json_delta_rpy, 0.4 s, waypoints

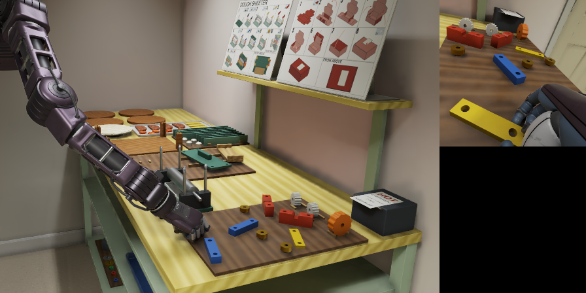R 265 -603 7, 35 24 -91, 57 -82 0, 11, tips 15 21 90, 15 53 91, 5 37 62, -9 34 55, -18 33 50. Base. Camera -346 -1313 486, 68 69 -26, 72 -69 3

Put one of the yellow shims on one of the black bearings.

{"arm": {"position": {"x": -0.6, "y": 0.1, "z": 12.1}, "rotation": {"roll": 1.0, "pitch": -1.1, "yaw": 0.0}, "grip": 0.00, "thumb": {"thumb_x": 0.3, "thumb_y": 15.4, "thumb_z": -5.0}, "index": {"index_x": 2.2, "index_y": -13.5, "index_z": -7.0}, "middle": {"middle_x": 0.0, "middle_y": 0.1, "middle_z": -4.3}, "ring": {"ring_x": 0.0, "ring_y": 0.0, "ring_z": -3.0}, "little": {"little_x": 1.4, "little_y": 0.0, "little_z": -3.0}}, "base": {"forward": 0.0, "left": -0.1, "turn_left": 0.0}}
